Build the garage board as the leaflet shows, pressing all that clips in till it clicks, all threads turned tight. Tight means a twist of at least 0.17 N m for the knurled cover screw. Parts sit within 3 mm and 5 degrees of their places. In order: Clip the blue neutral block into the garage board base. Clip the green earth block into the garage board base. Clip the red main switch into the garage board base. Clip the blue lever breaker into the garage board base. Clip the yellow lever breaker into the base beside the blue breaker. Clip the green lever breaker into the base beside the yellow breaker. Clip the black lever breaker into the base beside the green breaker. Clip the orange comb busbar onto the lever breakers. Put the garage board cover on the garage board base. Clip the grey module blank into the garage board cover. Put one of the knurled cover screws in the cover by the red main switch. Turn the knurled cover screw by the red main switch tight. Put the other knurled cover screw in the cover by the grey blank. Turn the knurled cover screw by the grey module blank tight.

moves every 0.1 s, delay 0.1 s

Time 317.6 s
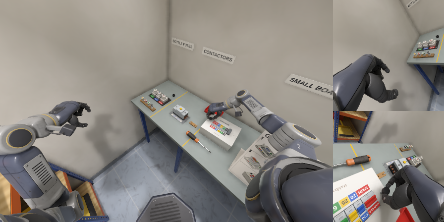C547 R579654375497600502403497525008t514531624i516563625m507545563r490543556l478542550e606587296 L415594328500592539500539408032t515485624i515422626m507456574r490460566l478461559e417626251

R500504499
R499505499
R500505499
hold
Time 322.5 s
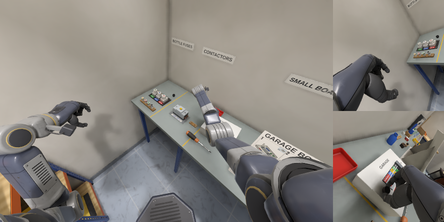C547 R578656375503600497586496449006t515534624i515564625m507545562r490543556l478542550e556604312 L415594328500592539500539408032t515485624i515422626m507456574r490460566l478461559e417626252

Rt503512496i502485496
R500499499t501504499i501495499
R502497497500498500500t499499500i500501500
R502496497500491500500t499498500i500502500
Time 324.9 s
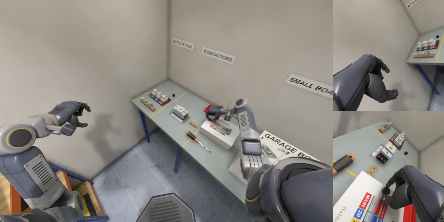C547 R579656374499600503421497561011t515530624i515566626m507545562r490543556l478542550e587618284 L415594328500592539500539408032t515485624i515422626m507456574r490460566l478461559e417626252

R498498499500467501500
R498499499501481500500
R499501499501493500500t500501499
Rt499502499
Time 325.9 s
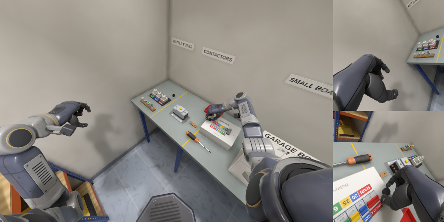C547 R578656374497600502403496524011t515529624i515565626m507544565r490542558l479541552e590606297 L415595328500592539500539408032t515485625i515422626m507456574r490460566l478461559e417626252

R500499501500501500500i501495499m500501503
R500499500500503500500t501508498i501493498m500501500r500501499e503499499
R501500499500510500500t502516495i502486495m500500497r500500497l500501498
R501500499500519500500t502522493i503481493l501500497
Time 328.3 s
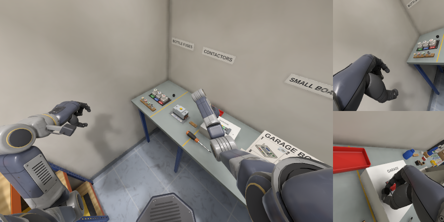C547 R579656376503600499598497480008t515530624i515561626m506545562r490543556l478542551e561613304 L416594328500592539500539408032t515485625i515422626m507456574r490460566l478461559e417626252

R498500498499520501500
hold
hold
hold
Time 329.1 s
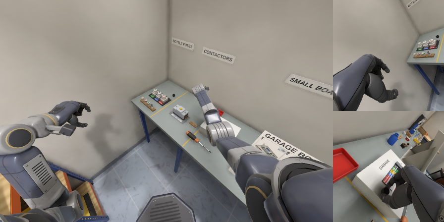C547 R578656376502600498587497450008t517530625i515562626m506545562r490543556l478542551e557603312 L415594328500592539500539408032t515485625i515422626m507456574r490460566l478461559e417626251

R500498499500467500500t500497500i500502500
R499499498500458500500t500496500i500503500
R499500497500454500500t500498500
R500500498500453500500i500503499m500500502r500499501l500499501e519525461
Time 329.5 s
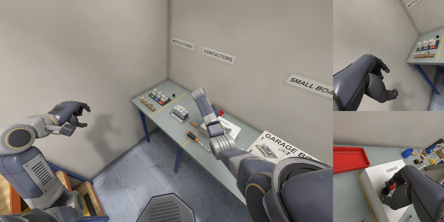C547 R578655376503600499600497494013t517527625i515565626m506545562r490543556l478542551e562615301 L416594328500592539500539408032t515485625i515422626m507456574r490460566l478461559e417626251

R500500499500453500500t499501500i500501499r500499502l500500503
R500500499500454501500m500500505r500498506l501498505
R500499499500454501500m500497506r500499504l500499503
R500499499500455500500t499500500i500499500m500499507r500499507l501498505
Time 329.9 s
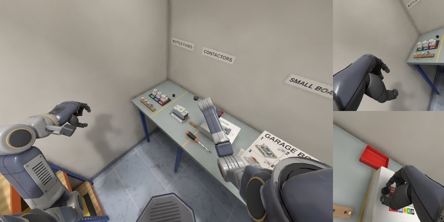C547 R578656376503600501580497560014t516527625i515567625m506544565r490542559l478541554e569626284 L415595328500592539500539408032t515485625i515422626m507456574r490460566l478461559e417627251

R500500499501457500500m500500505e511506479
R501500499501459500500t499500500m500501504r500499503
R501499499500460500500r500500502l500500501
R501499498500460500500m500500502r500500501l500500501
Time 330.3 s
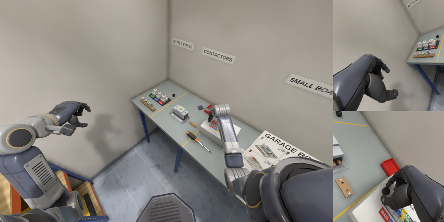C547 R578656376502600503520497598013t515527625i515567625m506543573r490540565l479539559e575628274 L415594328500592539500539408032t515485625i515422626m507456574r490460566l478461559e417626252

R501499498500460500500
R501500499500459501500
R501500499500458501500
R501499498500456501500
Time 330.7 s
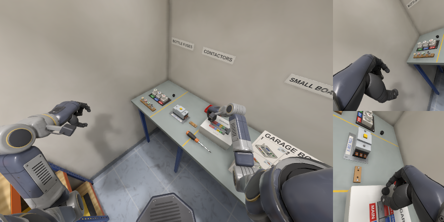C547 R578656376500600503467497594013t515527625i515567625m506543574r490540566l478539560e581625276 L415594328500592539500539408032t515485625i515422626m507456574r490460566l478461559e417626252

R500499498500455500500
R500499499500455500500t499499500
R499499499500459501500t499498500
R498499499500466501500
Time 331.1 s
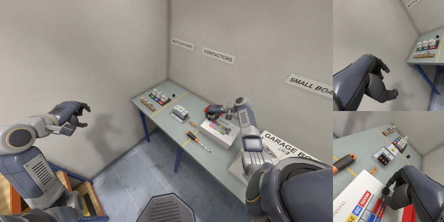C547 R578656376498600503416497554012t515528624i515567625m506543574r490540566l478539560e589613289 L415594328500592539500539408032t515485625i515422626m507456574r490460566l478461559e417626252

R498500499500480500500
R499501499
R499501498500499500500
hold
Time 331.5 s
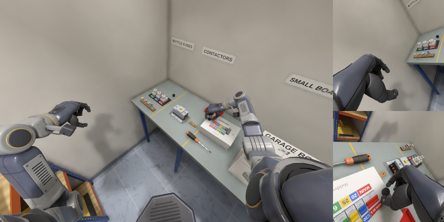C547 R578656376497600502403497525013t515527624i515567625m506543574r490540566l478539560e590605298 L415594328500592539500539408032t515485625i515422626m507456574r490460566l478461559e417626251

hold
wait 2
R500499499
Rt500505500i500495500
R500499500
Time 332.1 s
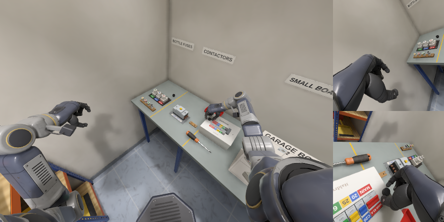C547 R578656376497600502403497525013t515527624i515567625m506543574r490540566l478539560e590605298 L415594328500592539500539408032t515485625i515422626m507456574r490460566l478461559e417626251

R500499500t500505500i500495500
R500499500500501500500t500501500i500498500
R500499500500506500500t500508498i501492498m500501499r500500499l501500499
R500500499501514500500t501516495i502485495m500500497r500500497l501500497e504512485
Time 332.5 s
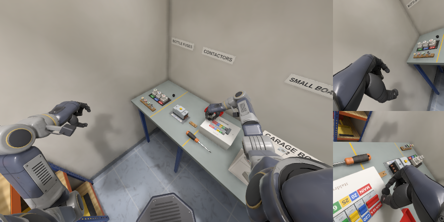C547 R578656376497600501403497525009t515529625i515563626m506543574r490540566l478539560e590605298 L415594328500592539500539408032t515485625i515422626m507456574r490460566l478461559e417626252

R500500499501526500500t501521492i503480492m500500497
R500500499500538500500m500500497r500500497l501500497
R500500499500544500500t502521493i504480492m500500497r500500497l501500497
R499500499500546500500m500500497
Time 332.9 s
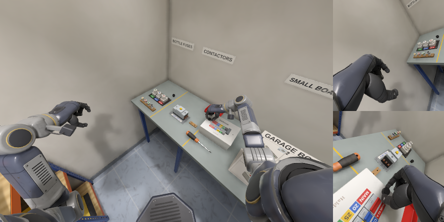C547 R578656376498600503419497559007t515531624i515561625m506543571r490540563l479539557e590614287 L415594328500592539500539408032t515485625i515422626m507456574r490460566l478461559e417626252

R499500499500545500500i503480493m500500497r500500497l500500498
R498501500500543500500m500500497r500500497l500500498
R499501500499541499500
R499501500499540499500m500500497r500501498l500501498
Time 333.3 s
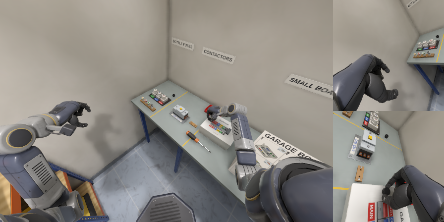C547 R578656376500600504474496596007t514530624i515561625m506544567r490540559l479539554e581625276 L415594328500592539500539408032t515485624i515422626m507456574r490460566l478461559e417626252

R499501500500540500500
R499501499500539500500
R499501499499540500500t505521493m500501498r499501499l500501499e490498513
R498501500499542500500
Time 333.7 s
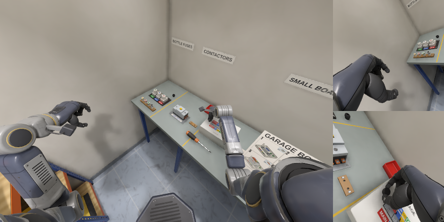C547 R578656377502600503532496595007t513530624i515561625m507544564r490541558l479540552e573628275 L415594328500592539500539408032t515485625i515422626m507456574r490460566l478461559e417626252

R498501500499545499500
R498500500499546499500r500501499l500501500
R498500500499547500500
R498500500499547500500
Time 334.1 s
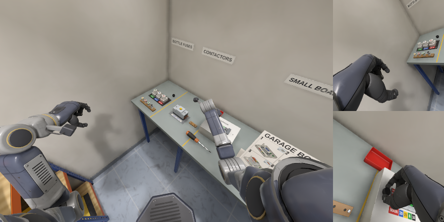C547 R578657377503600501588497548007t513531624i515561626m507545563r490542557l478541551e567623290 L415595328500592539500539408032t515485625i515422626m507456574r490460566l478461559e417627252

R498500500499547500500e484471544
R498500500499548500500
R498500499499544500500
R497499499499538501500
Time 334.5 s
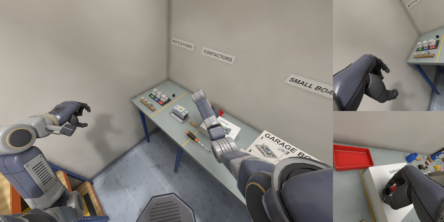C547 R578657377504600499598496479007t513531624i515562626m507545563r490542556l478542551e559610308 L415594328500592539500539408032t515485625i515422626m507456574r490460566l478461559e417626252

R497499499499527501500
hold
R498499498500503501500
hold
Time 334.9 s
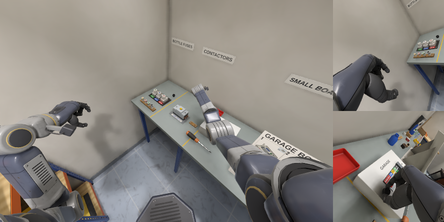C547 R578657377503600498586496450007t514531624i515562626m507545563r490542556l478542551e557602313 L416594328500592539500539408032t515485625i515422626m507456574r490460566l478461559e417626251

hold
R499498498t503510498i502489497
R500496497499498501500t499500500i500500501
R500496497499490501500t500499500i500502500
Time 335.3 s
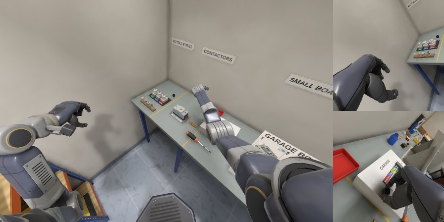C547 R578656377503600498586497449008t515531624i515562626m507545563r490542556l478542551e557602313 L415594328500592539500539408032t515485624i515422626m507456574r490460566l478461559e417626252

R500497498499480501500t499498499i499503499
R499498498500468500500t500497499i500503499
R499499498500458500500
R499500497500454501500t500499500i500502500m500500502r500499502l500499501e521531461
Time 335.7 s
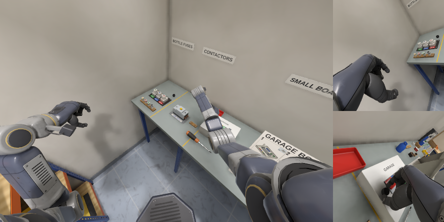C547 R578656376503600498597497477012t514528624i515565625m507545563r490542556l478542551e560611305 L416594328500592539500539408032t515485625i515422626m507456574r490460566l478461559e417626251

R500500498500453501500m500499506r500499504l500500503
R500500499500453500500m500500507l500499503
R500499499501453500500i500499500m500499507r500499506l501498506
R500499499501454500500i500499500m500500505r500499505
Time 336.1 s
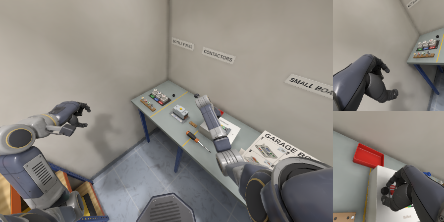C547 R578656376503600500589497545014t514527624i515568626m507544568r490541560l478541554e568623288 L415594328500592539500539408032t515485625i515422626m507456574r490460566l478461559e417626252

R500499499500455500500m500499504r500499505l500500503
R500499499500457500500t501500501m500500502r500500502l500500502e512504480
R501500499500459500500m499500502r500500501
R501500499500460501500
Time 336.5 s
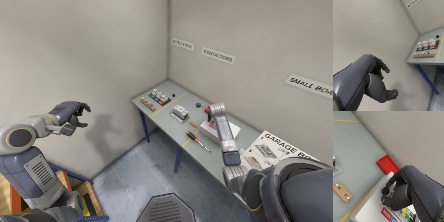C547 R577656376502600502541497591013t515527624i515567626m507543573r490540565l478540558e573628276 L416595328500592539500539408032t515485625i515422626m507456574r490460566l478461559e417626252

R501500499500460501500
R501499499500460500500
R501499499500460500500
R501499498500458501500
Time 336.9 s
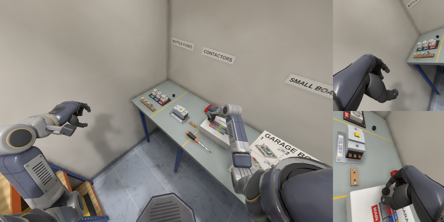C547 R578656376501600503482497598013t515527625i515567626m506543574r490540566l478539559e580626275 L415595328500592539500539408032t515485625i515422626m507456574r490460566l478461559e417627252

R501499498500456501500
R500499499500455501500
R500500499500455501500t499499500
R500499499501459501500t498498500
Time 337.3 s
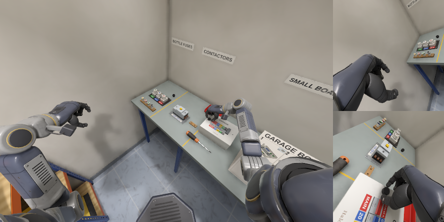C547 R578656376498600502421497561012t516528625i515567626m506543574r490540566l478539559e590613289 L415595328500592539500539408032t515485625i515422626m507456574r490460566l478461559e417627252

R498498499501466500500
R498500499500480500500
R499502499500493500500
hold
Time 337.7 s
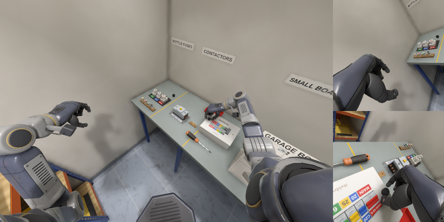C547 R577656376497600502403496525013t515527625i515567626m506543574r490540566l478539559e590605297 L415595328500592539500539408032t515485625i515422626m507456574r490460566l478461559e417626251

hold
Rt501500500
hold
Rt500505500i500495500
Rt500506500i500494500
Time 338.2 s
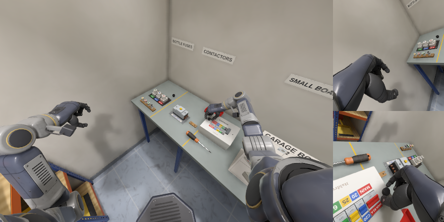C547 R578657376497600502403496524013t515527625i515567626m506543574r490540566l478539559e590605298 L415595328500592539500539408032t515485625i515422626m507456574r490460566l478461559e417627251

R499499499i500494500
Rt500502500i500497500
R499499500500503500500t500509497i501491497m500500499
R500499500500511500500t502517494i503485494m500500497r500500497l501500497e504508490
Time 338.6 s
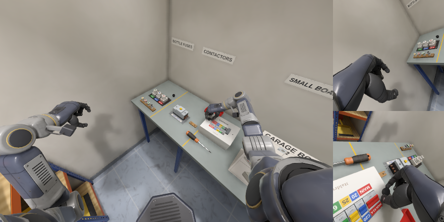C547 R577657376497600502403496525009t515529625i515563626m506543574r490540566l478539559e590605298 L415595328500592539500539408032t515485624i515422626m507456574r490460566l478461559e417627251

R500500499500521500500t502522492i503480492
R500500498500534500500i503481493m500500497r500500497
R500500498500545499500m500500497r500500497l501501498
R499500499500548499500m500500497l501501498
